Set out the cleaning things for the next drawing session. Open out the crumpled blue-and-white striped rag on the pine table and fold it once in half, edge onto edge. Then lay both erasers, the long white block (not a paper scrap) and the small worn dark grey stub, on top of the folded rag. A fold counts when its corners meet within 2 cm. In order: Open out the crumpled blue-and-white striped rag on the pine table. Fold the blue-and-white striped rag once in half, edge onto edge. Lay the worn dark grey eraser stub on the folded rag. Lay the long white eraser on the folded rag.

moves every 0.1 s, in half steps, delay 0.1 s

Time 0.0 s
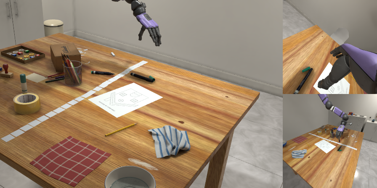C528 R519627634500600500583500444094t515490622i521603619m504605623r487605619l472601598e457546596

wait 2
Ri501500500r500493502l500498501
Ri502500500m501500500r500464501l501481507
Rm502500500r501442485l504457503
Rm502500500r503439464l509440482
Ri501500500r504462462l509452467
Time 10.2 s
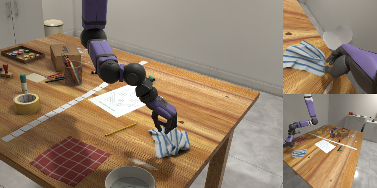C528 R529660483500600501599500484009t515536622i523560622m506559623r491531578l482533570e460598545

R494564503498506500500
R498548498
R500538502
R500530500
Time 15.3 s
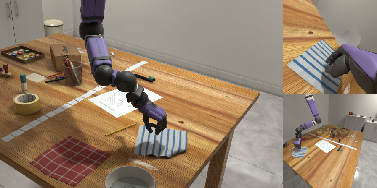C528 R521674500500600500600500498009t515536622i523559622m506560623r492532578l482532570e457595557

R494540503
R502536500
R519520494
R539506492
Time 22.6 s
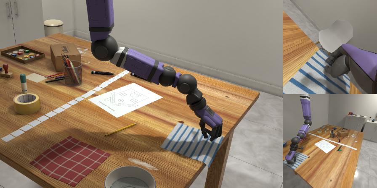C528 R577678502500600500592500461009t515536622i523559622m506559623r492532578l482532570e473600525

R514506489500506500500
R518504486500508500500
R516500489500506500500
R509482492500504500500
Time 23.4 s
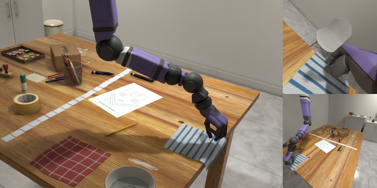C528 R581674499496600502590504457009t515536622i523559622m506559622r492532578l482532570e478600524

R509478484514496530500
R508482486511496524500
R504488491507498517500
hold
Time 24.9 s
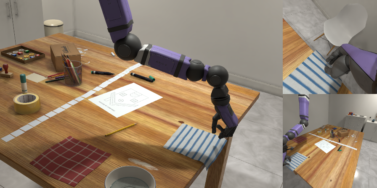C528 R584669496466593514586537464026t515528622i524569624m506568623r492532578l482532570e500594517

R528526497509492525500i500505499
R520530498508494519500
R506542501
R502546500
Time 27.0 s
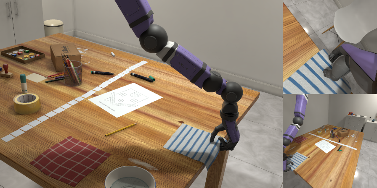C528 R585683498450585518580553472030t515525622i524570623m506569623r492532578l482532570e516586513

R504496499t500504500i500496500m500495500
R502496500t500504500i500496500m500495500
R504496499t500505500i500495500m500495500
R504496499t500505500i500495500m500495500
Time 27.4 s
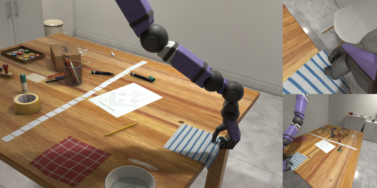C528 R586682498450585518580553472019t515530622i524565623m506562623r492532578l482532570e517585513

R504496499t500505500i500495499m500495500
R504496499t500504500i500501500m500495500
R504496501t500504500m500495500
Rt500505500m500495500
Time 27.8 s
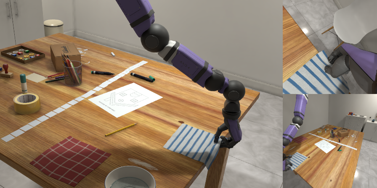C528 R587681498450585518580553472009t515536622i524562623m506556623r492532578l482532570e517585513

Rt500505500m500495500
Rt500505500m500495500
Rt500505500
Rt499506499m500499499
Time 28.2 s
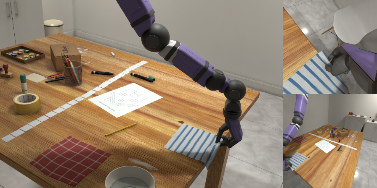C528 R587681498450585518580553472004t516540623i524564623m507553624r492532578l482532570e517585513

Rt500507499
Rt499507499
Rt500506497i499498499m499493497r500499499
Rt500506496i499497499m499492497r500499496l501500497
Rm499491497l501499496
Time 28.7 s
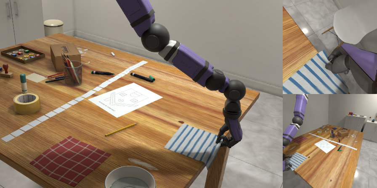C528 R587681498450585518580553472002t516543623i524564623m507555624r492531578l482532570e517585513

Ri500499500r500499496
R498500500r500499496l501499496
Rr500499496
Rt499506498r500499496
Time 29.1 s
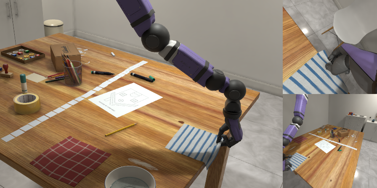C528 R587681498450585518580553472000t517543622i523561622m507553624r492530574l483531566e517585513

Rt499507498i500499500r500499496l501500498
Rt499508497m499492497l501500498
R494494503497500496500r500500497
R489482506496500489500i500499500
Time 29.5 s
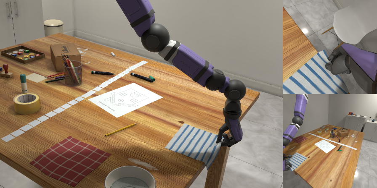C528 R587680498451586517581552472000t517544622i523561622m507553625r492529569l483530561e515586513

R481470510494500481500r499500498
R478460512491500473500t499509497i500499500m499492496r499500498
R475456517490500469500t500510496i500498500r500500497l501500499
R467456521490500467500t500511495m499491495r500500497
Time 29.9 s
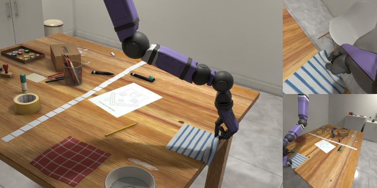C528 R583672501468594512589534469000t517544622i523560622m506552625r492529568l483530561e495596519

R463458521487500464500t500512495i500497499m499490495r500500496l501500498
R456464527487500464500
R450474528487500464500r500500497l500501498
R448484528489500463500r500500497
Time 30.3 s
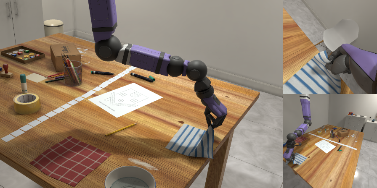C528 R576665505490599503594510467000t517545622i524560622m506552624r492529566l483530558e476600524

R445498533489500463500
R444512535487500464500l501500500
R447522533488500468500
R456528525491500473500
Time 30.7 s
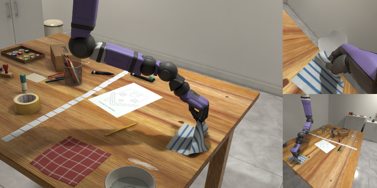C528 R565665512517598494593482468000t517545622i524560622m506552624r492529564l483531557e452599526

R467534519494500479500t500510496i499498500
R474540513495500487500t499506498i499500500m500492497r499500499
R480542512497500493500t499505498m500493497r499501500l501500503
R484540511499500494500r499501502l501500504
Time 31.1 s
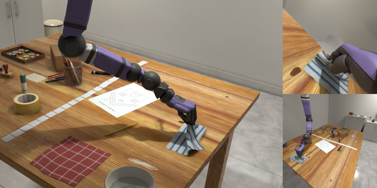C528 R558673515530595489590469469000t517545622i523560622m506552625r492529564l483531557e444598521

R489532506499500494500r500501503l501500504
R494516501l501500503
Rl501500503
Rr499500500
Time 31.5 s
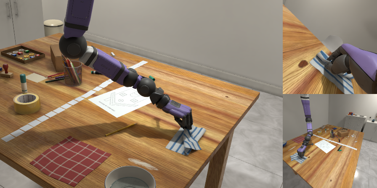C528 R557678517533594489589465469000t517545622i523560622m506552625r492530568l483531561e445598520

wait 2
R496500503503500507500t498504498m500494497r499500500
R493500503505500517500t498497499i501502500m500501498r500500503l500501505
R489498504508500523500t498489500i501504501m500508499
R487498507510500529500t498486501i501505501m500513499r500501503
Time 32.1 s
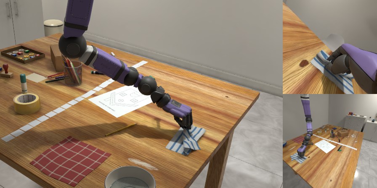C528 R555678517525597491591474468000t517544621i523561623m506553624r492530571l482531564e444598521

R485498507510500529500t498487500i500503500m500512499r500501503l500501502
R487498509509500525500t499493500m500506499r500501503l500501502
R481500510506500519500t500498500r500501503l500501502
R480500510505500515500l500501502
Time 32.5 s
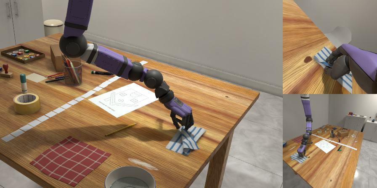C528 R551678519505600498594494467021t515530622i524565623m506565623r492531575l482532567e445598522

R478502510504500511500r499500502l500500504
R478502510504500511500
R480496512504500509500r500500501l500500501
R484486511503500507500l500500501
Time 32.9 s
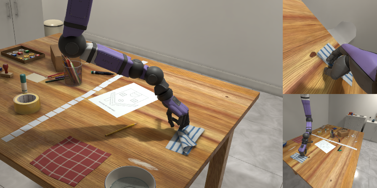C528 R546678522496600502594504467020t515530622i524565623m506565622r491531578l482532570e443598521

R489466504501500506500
R501448496501498504500
R522452475501494506500
R540468452502488510500
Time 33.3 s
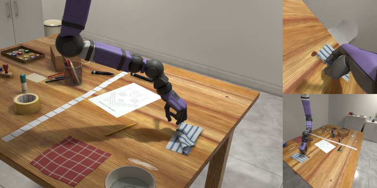C528 R545670522492600503594508468020t515530622i524565623m506565622r492532578l481532570e443597523

R557480434502484512500
R563486423503482514500
R566488418503482514500
R565490416503482514500
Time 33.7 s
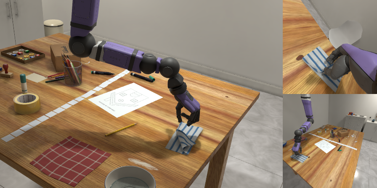C528 R555666509484599503596516478020t515530622i524565623m506565622r492532578l481532570e455600528

R554492431503486514500
R539492450502490510500
R518496476
hold
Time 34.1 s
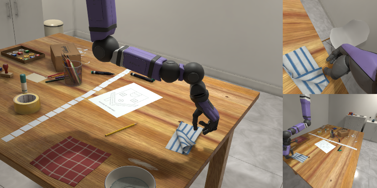C528 R566664494475597503596526489020t515530622i524565623m506565622r492532578l481532570e475600522

hold
R502500502500498500500
hold
hold
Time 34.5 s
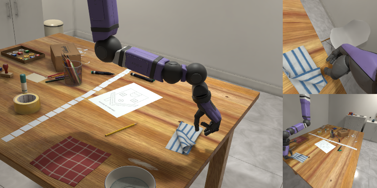C528 R567664493474597502596526490020t515530622i524565623m506565622r492532578l481532570e477600521

R498508500501498506500
R498516500501492514500
R500524500500486522500
R500532500501484526500
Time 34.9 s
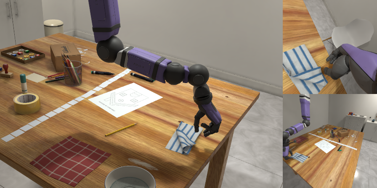C528 R566666493469595502595531493020t515530622i524565623m506565622r492532578l481532570e479600520

R498534500502486522500
R496534501501490516500
R494538501
R494536499
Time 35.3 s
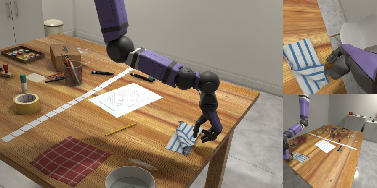C528 R565673493454589499589546503020t515530622i524565623m506565622r492532578l481532570e488598516

R485524499500500500500
R480510500
R480502500
R477500498
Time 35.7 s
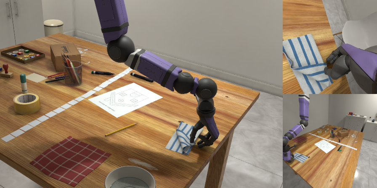C528 R563678493453588499588547503020t515530622i524565623m506565622r492532578l481532570e487598517

R481496497
R484494499
R484492499
R477494498
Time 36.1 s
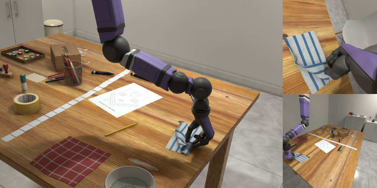C528 R559678493453589499588547503020t515530622i524565623m506565622r492532578l481532570e483599518

R475498499
R478500500
R486500501
hold
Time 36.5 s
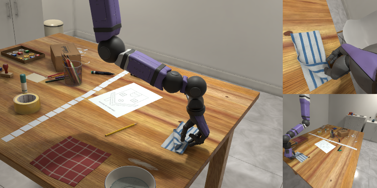C528 R553677493453588499588547503020t515530622i524565623m506565622r492532578l481532570e478600520

hold
hold
R497498505500504500500
R491496508500506500500
